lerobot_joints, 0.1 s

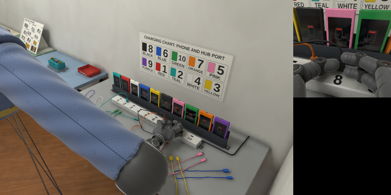R joints 37 63 -93 97 44 -9 154, 775 -393 904, 94 29 -19, 29 -96 -2, 5, tips 0 -17 160, 15 7 162, -15 14 160. Torso joints 910. Base. Camera 39 -950 1661, 58 61 -54, 73 -69 1
{"j1.pos": 36.5, "j2.pos": 62.6, "j3.pos": -93.2, "j4.pos": 97.1, "j5.pos": 43.7, "j6.pos": -9.3, "j7.pos": 154.3, "grip.pos": 3, "thumb_x.pos": 0.0, "thumb_y.pos": -16.8, "thumb_z.pos": 159.6, "index_x.pos": 15.2, "index_y.pos": 7.0, "index_z.pos": 162.1, "middle_x.pos": -15.2, "middle_y.pos": 13.9, "middle_z.pos": 159.6, "t1.pos": 910.5, "forward.pos": 0.0, "left.pos": 0.0, "turn_left.pos": 0.0}

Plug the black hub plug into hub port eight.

{"j1.pos": 37.1, "j2.pos": 62.5, "j3.pos": -93.4, "j4.pos": 97.5, "j5.pos": 41.8, "j6.pos": -11.1, "j7.pos": 152.4, "grip.pos": 0, "thumb_x.pos": 0.0, "thumb_y.pos": 6.3, "thumb_z.pos": 143.3, "index_x.pos": 15.2, "index_y.pos": -13.7, "index_z.pos": 147.9, "middle_x.pos": -15.2, "middle_y.pos": -4.8, "middle_z.pos": 149.7, "t1.pos": 909.3, "forward.pos": 0.0, "left.pos": 0.0, "turn_left.pos": 0.0}
